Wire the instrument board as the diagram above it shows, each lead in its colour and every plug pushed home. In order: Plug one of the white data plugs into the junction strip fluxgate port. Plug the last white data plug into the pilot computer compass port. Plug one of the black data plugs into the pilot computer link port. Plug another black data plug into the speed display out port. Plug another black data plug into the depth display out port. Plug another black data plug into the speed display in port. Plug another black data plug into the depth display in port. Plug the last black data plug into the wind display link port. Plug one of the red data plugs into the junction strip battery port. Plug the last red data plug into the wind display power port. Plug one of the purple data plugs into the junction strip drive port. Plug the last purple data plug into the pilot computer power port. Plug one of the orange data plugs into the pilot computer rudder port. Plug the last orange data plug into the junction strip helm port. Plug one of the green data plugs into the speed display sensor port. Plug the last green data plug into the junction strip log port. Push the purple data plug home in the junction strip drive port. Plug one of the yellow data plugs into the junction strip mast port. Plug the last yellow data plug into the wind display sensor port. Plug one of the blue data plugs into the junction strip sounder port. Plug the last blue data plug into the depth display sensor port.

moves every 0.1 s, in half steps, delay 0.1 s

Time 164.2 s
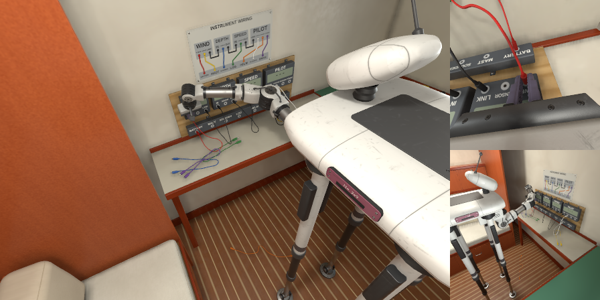C543 R431680511479587545410501457011e532642479

hold
hold
hold
R500500500
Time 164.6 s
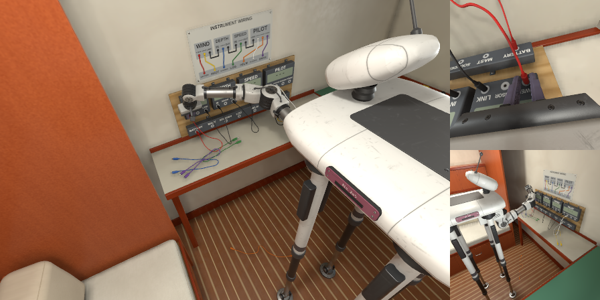C543 R431680511478586546410500457024e533642480

R502496496
R505478485500496500500
R513464468500490500500e519474502
R518472442502470501500e549478514
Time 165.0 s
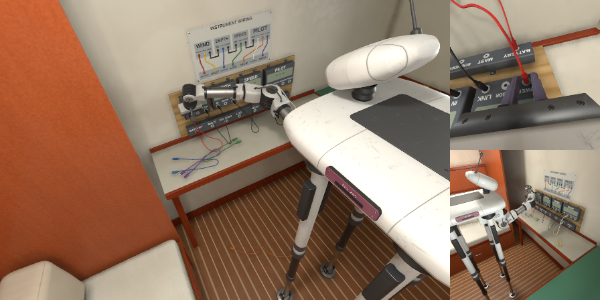C543 R431678510478586545410500456024e534641480

R523492418503448504500e569496528
R526514406503434504500e580514533
R525524404503426504500e578528532
R523530403501422503500e564540528
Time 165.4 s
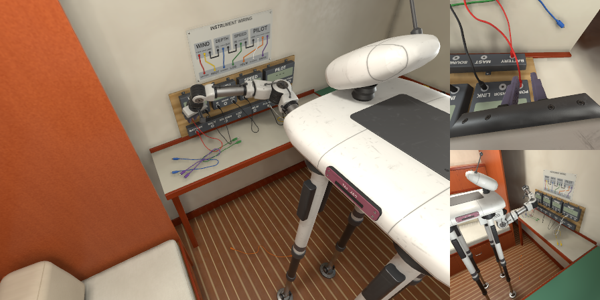C543 R436676495462585538429500429024e547639484

R521532404500422504500e557548524
R508544411500424504500
R496556423500424504500
R482570434498424504500
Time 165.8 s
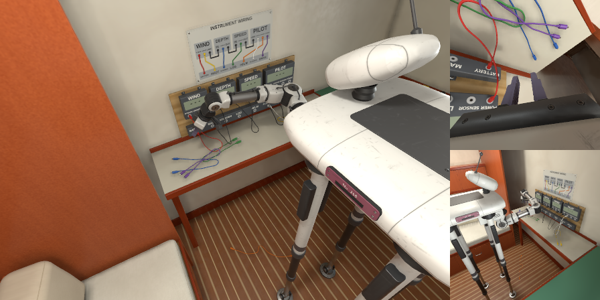C543 R440683475446583513477501403024e558649489

R477576441497424505500e483584503
R481574438497422505500e477580498
R487566434497424505500e470572493
R496558428498424504500
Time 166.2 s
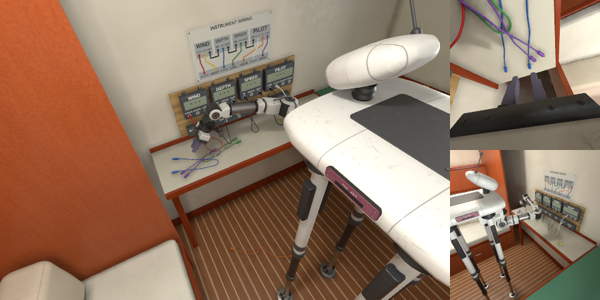C543 R437696463444581485526500403024e556666490

R499552431498426504500
R486544469496442503500
R471536511497464501500
R468538512499482502500
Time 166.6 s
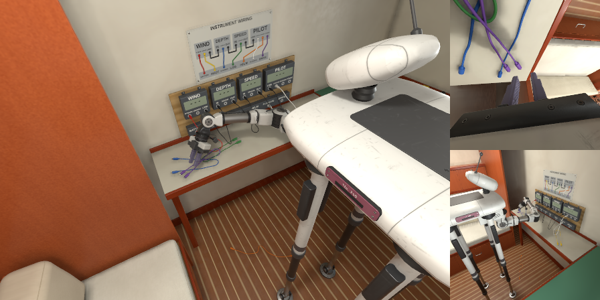C543 R434709450459579455574500433024e547679487

R473540492e475512488
R485528489
R495510497
hold
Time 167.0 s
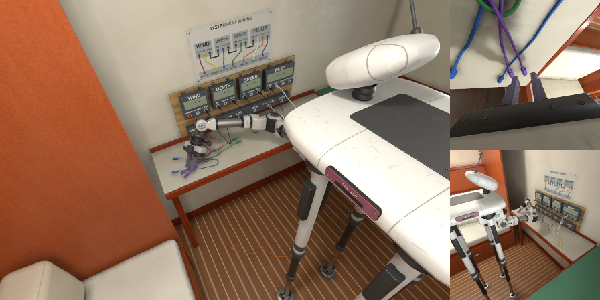C543 R429716450463579451580500439024e540682484

hold
R493512492
R483526483
R481532480501500498500
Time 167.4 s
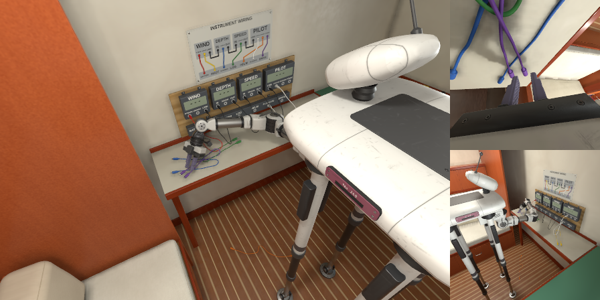C543 R428717450462579451579500439024e540682484

R484528482
R489522486500500500500
R492520489
R495512496
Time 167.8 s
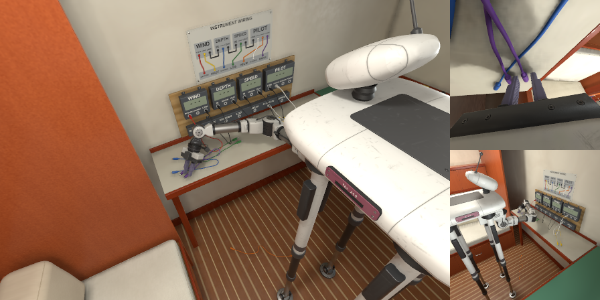C543 R425723446463579451579500439024e536685482

hold
R499506497500500500476
hold
hold
hold
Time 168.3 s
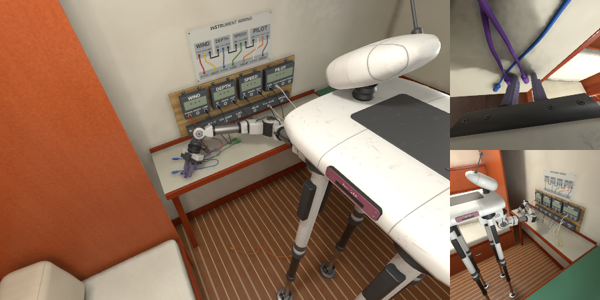C543 R424724446462579452579501439024e536686482

hold
hold
hold
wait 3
R503484495
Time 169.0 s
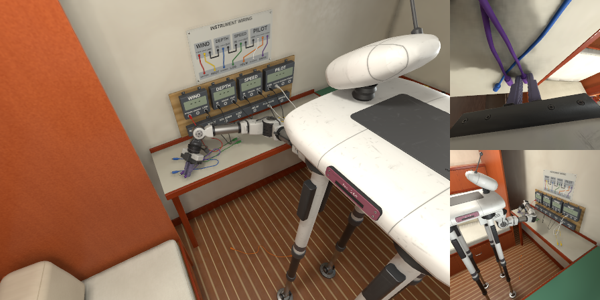C543 R424724446462579451579501439011e536686482

R510460489e503476508
R532442475e523468517
R556440460e544476523
R572442454498506499500e559480525
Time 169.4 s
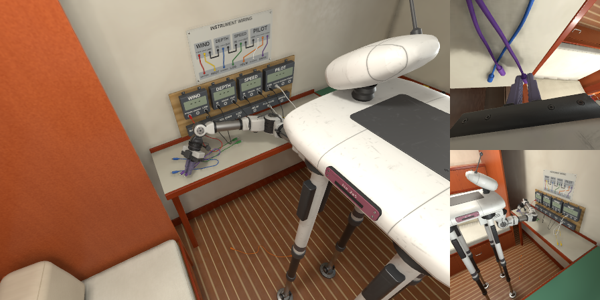C543 R429715441462579452579500439011e538682483

R579444464498516499500e571478527
R579440491497530501500e588470528
R577432519496542503500
R576428536496550503500
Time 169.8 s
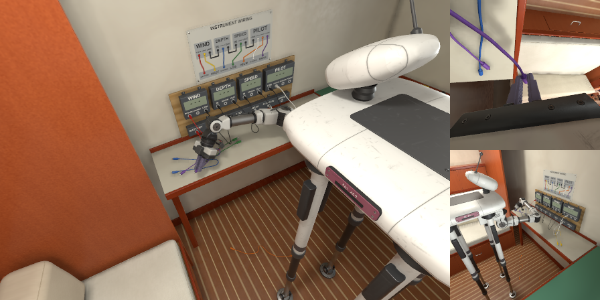C543 R445703437454578458568500427011e553677489

R574428541498552504500
R567426545498554504500e597444506
R560424550498554504500e589440500
R551422561498554504500e576440494
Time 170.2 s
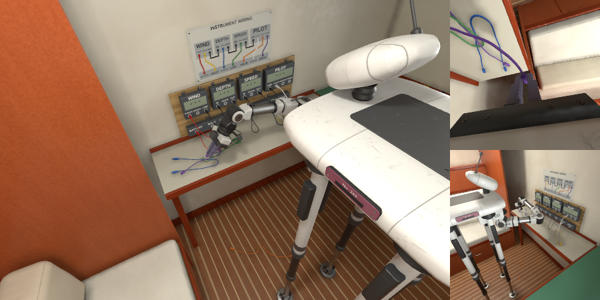C543 R460688445439576478535501406011e575667492

R538420569498552504500e560442490
R526420576498550504500e541442488
R515418582500550504500e527442489
R507420585500548504500e517440488
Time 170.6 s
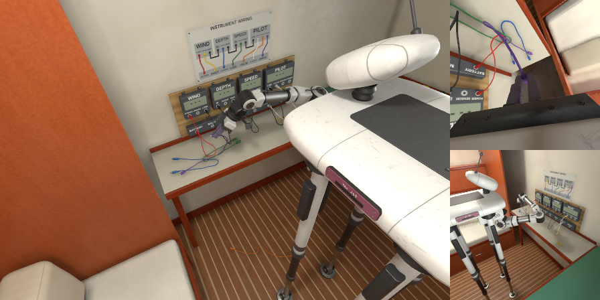C543 R468671460433574501498500400011e588655490

R504420586500546504500e507438486
R501420582502546505500e503434484
R500416580504548506500
R502408572505552504500
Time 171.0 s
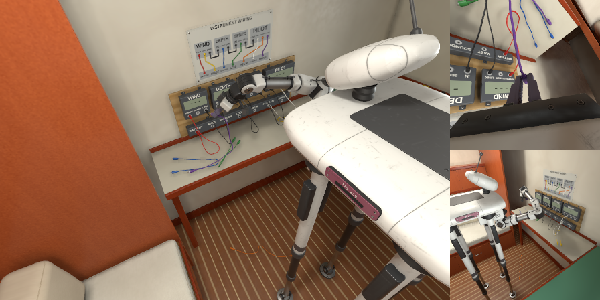C543 R469653478435571525464500407011e590642487

R501402558505556504500e456440486
R502396538505560504500e426458492
R500394524505562504500e408460490
R501394512505562503500e414434471
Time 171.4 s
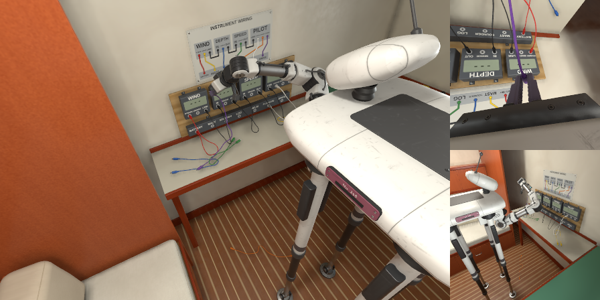C543 R469635488446569548434500425011e581629484

R503398504507556503500
R503416499507536503500e448444465
R500440500504516502500e460482486
R499458502502504501500e475494493
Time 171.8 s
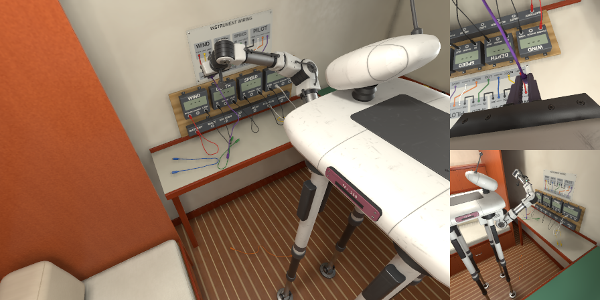C543 R470614489466565568411500455011e566616477

R499464502
R501476498
hold
hold
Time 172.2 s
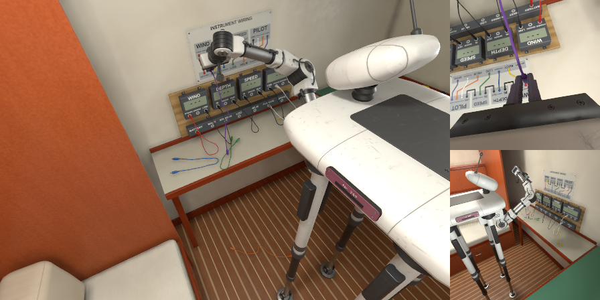C543 R470606490467565569410500457011e563614476

hold
hold
hold
hold
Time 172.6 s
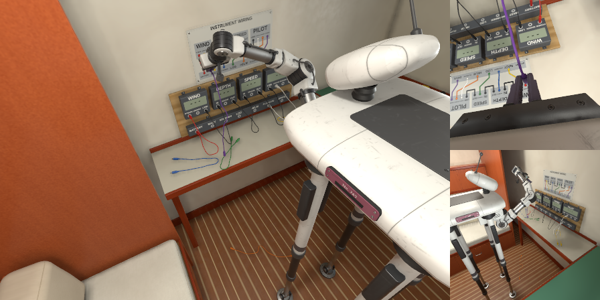C543 R470606489467565569410500457011e563614476

hold
hold
hold
hold
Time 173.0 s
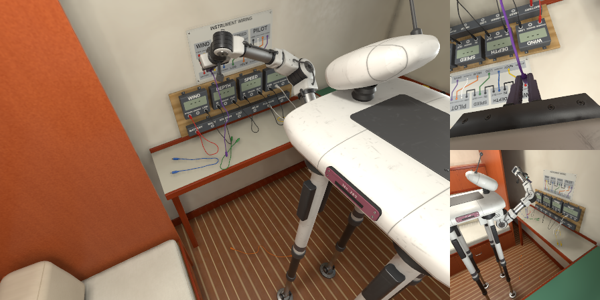C543 R470606489467565569410500456011e563614476

hold
hold
hold
hold
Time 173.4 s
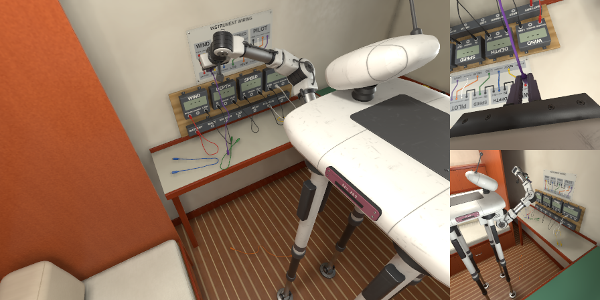C543 R470606490467565569410500456011e563614476

hold
hold
hold
hold
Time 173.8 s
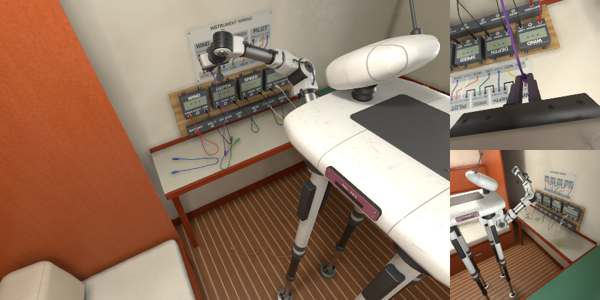C543 R470606490467565569410500456011e563614476

hold
hold
hold
hold
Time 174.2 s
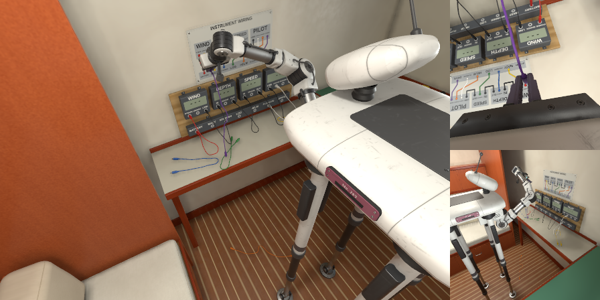C543 R470606490467565569410500456011e563614476

hold
hold
hold
hold
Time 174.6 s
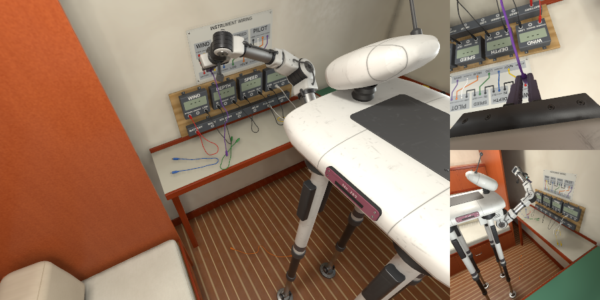C543 R470606489467565569410500456011e563614476

hold
hold
hold
R501466503
R505434504
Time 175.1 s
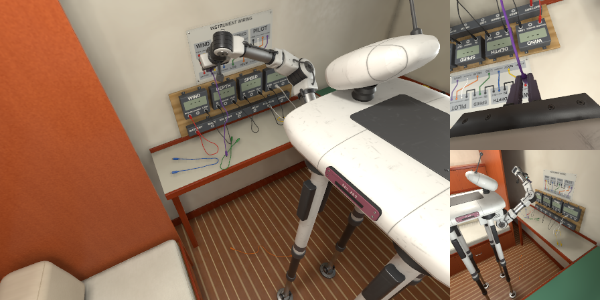C543 R470606490467565569410500456011e563614476

R516422503e481480484
R529432505e486494493
R534458507e502502501
R537484506
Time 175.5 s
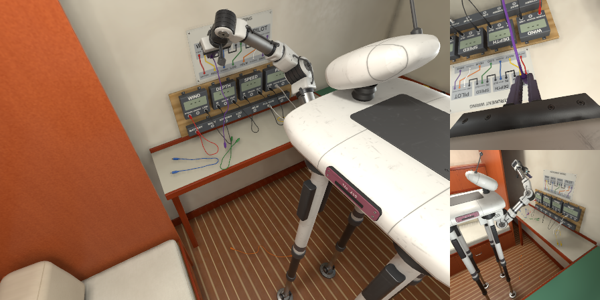C543 R474591490466565568410500456011e560611473

R539498507
R539502507
R536500508
R532504506
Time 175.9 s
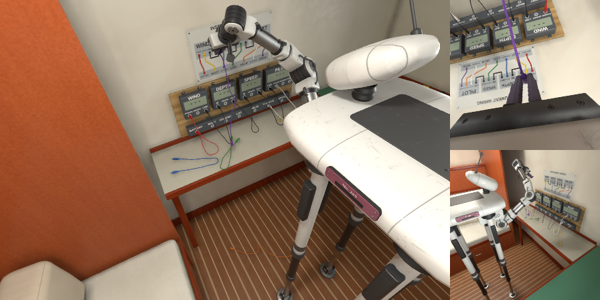C543 R482590492466564569410500456011e565612474

R535520505
R537540506
R539560507e553536523
R538570509e570528515
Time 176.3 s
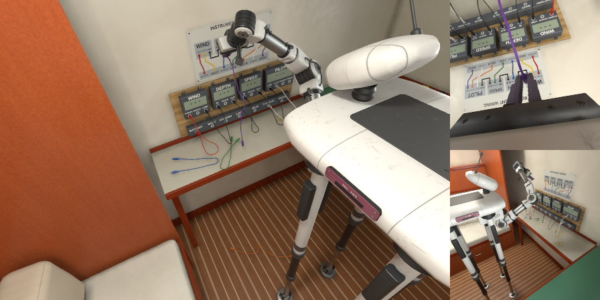C543 R489596493467564569410500456011e571617478

R543556511e568526510
R554536517e572518501
R572522525e587516492
R590514533e603516482
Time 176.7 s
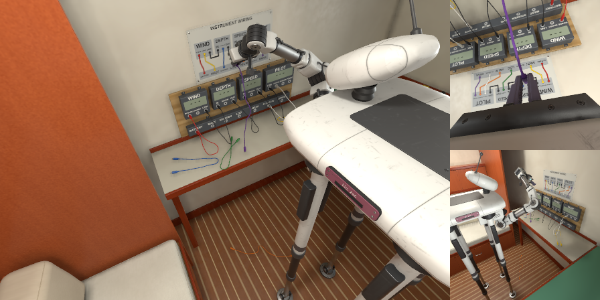C543 R498606496467564569410500457011e586622480

R602512537e609522476
R606510538e602530475
R606512538498500499500e600528465
R606518538496500498500e596532461
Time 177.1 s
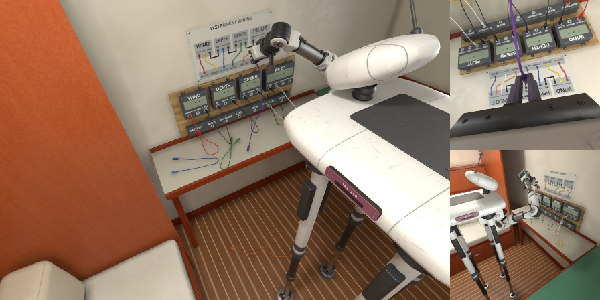C543 R518609503467564569410500456011e608627475

R605528536495502497500e593530453
R598542535493502497500e582540457
R590558533493500497500e567560470
R583572530495500497500e559578477
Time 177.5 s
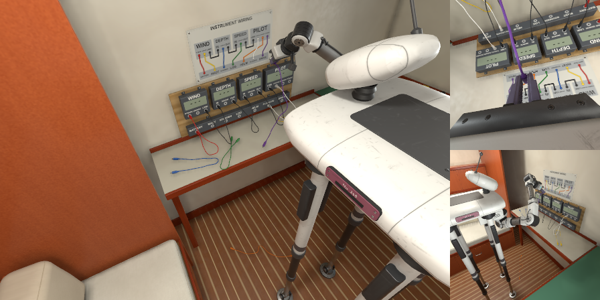C543 R543616511468568566410500457011e628635466

R578580528e554582474
R574582526497500496500e551586471
R570584526496500498500e543586469
R567588527496500498500e538584465
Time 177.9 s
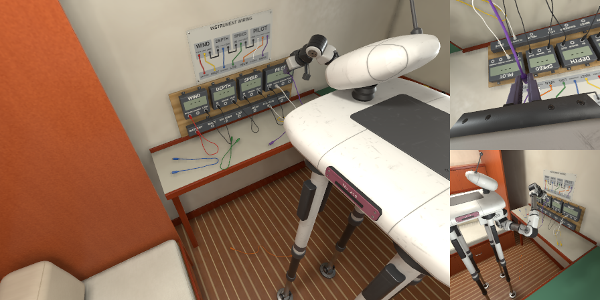C543 R559633517469570565410500457011e639652461

R562592523496500498500
R557596520496500498500
R548602520495500497500
R542604520495500497500e513578462
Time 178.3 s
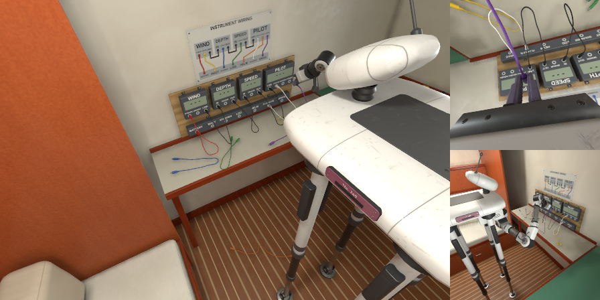C543 R572653522470572563410500456011e646671453

R536606517495500497500e514574456
R535608514
R532608517497500496500
R527606522495500496500
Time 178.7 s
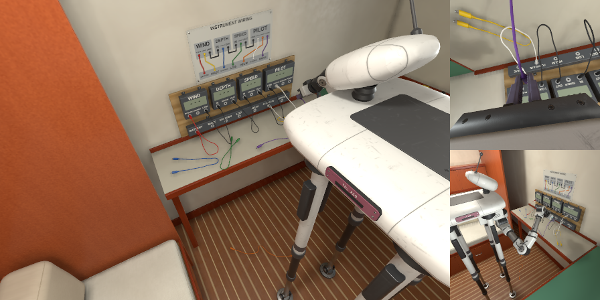C543 R579673526470574561410500456011e648688444

R520602538495500497500
R509596555495500497500
R495580573495502497500
R482564586
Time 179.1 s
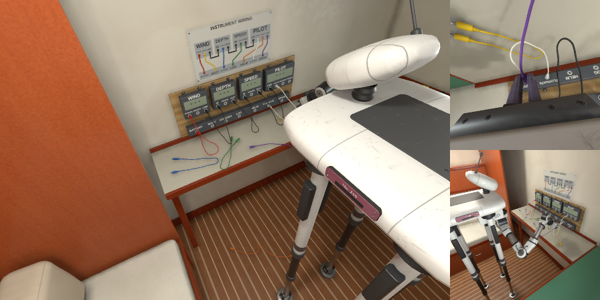C543 R584695534472576558410500456011e645702441

R471550595497500496500
R468540597
R465528594
R465518585500502500500e460476561
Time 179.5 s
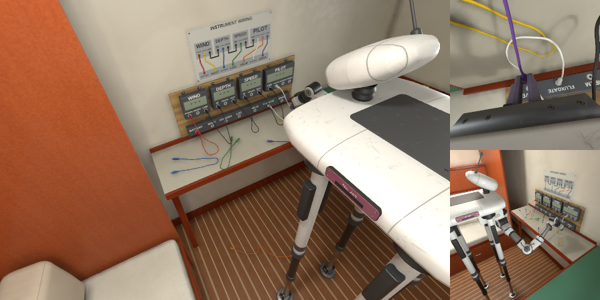C543 R579707553473578556410500456011e637702452

R469508571e465474552
R474502556500500500500e470476541
R485498533
R494496513
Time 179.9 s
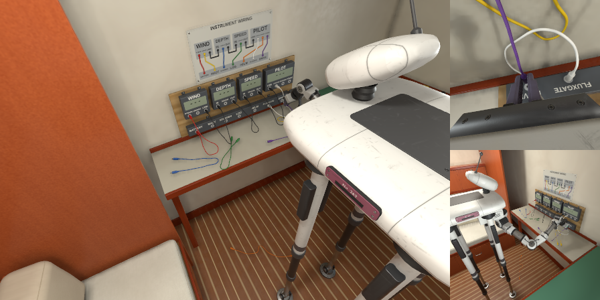C543 R572710570473579555410500456011e629698463

hold
hold
R495496511502502501500
R492494523
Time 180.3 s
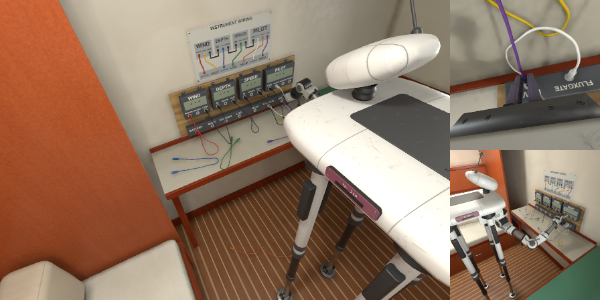C543 R572709570473579556410500457011e628697464

R491496524
R492500523
R491500520
R492502521
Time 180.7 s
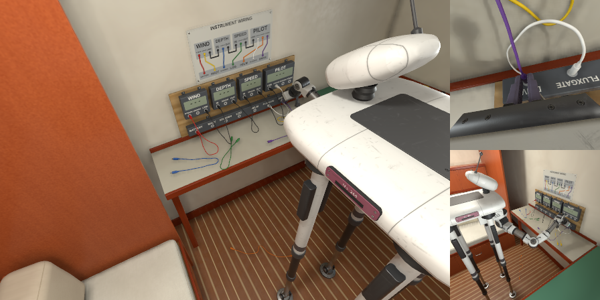C543 R570709575473579556410500457011e626696467

R490504526
R489506528
R489506528506502501500
hold
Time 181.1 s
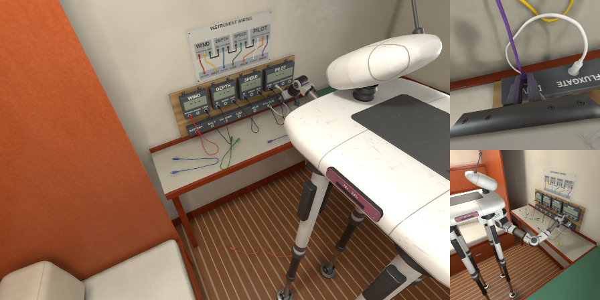C543 R569709576474580554410500457012e624694470

R492504521
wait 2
R494502517
R497502512
R498500508
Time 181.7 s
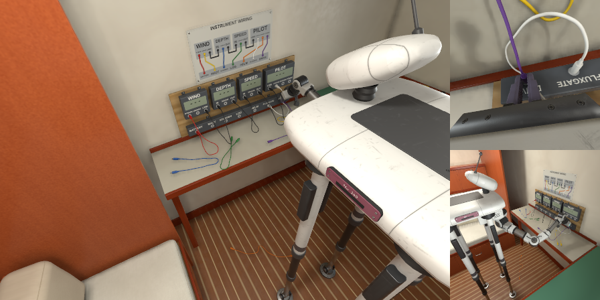C543 R569709576474580554410500457011e624694470

R500498504505500503513
R499498502
hold
hold
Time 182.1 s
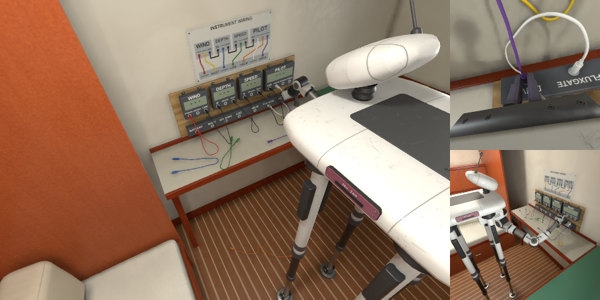C543 R569709576473579556410500457015e624695469

R501498498
R509484486
R517468468e525492485
R528464445e541496469
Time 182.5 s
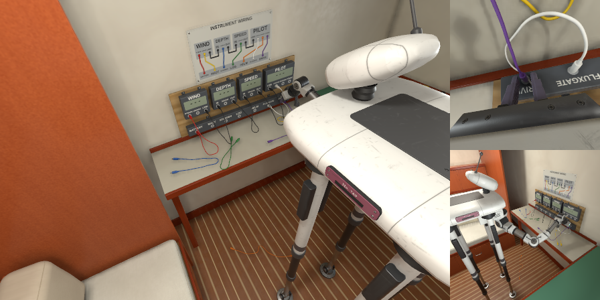C543 R569708575473578556410500457024e625695468

R537474425e549510452
R544486410e549524437
R546494402e546532429
R548500399e545534422
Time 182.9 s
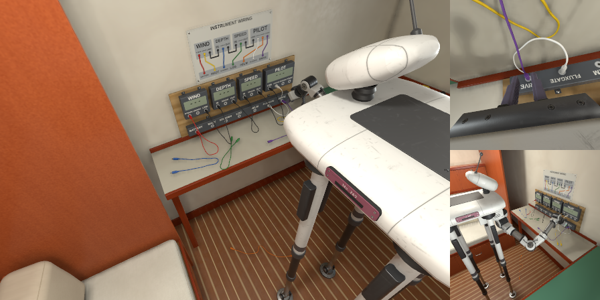C543 R577702561473578557410501457024e635697458

R546502398498498499500e540534419
R526502402498482499500e531528429
R497504408496462500500e522520444
R466510422493444497500
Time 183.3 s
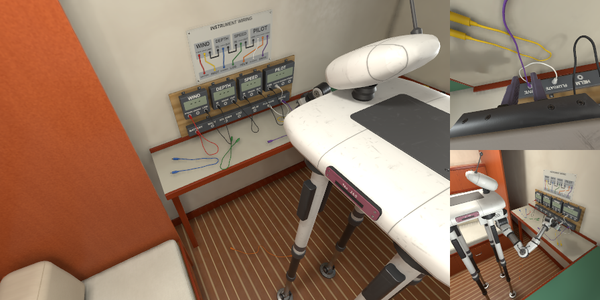C543 R585702539471578556412501453024e643704442

R443510438494432495500
R429512445494426495500
R425510443494426495500
R423510442496426494500e485486537
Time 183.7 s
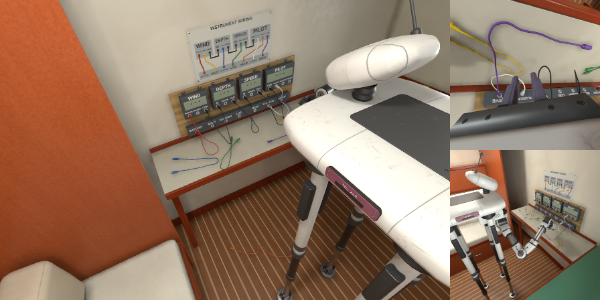C543 R575704525453581535442501419024e643705440

R424510440498426495500e483484541
R428512442498426495500e475484548
R431512445499428493500e471484553
R433516449499432493500
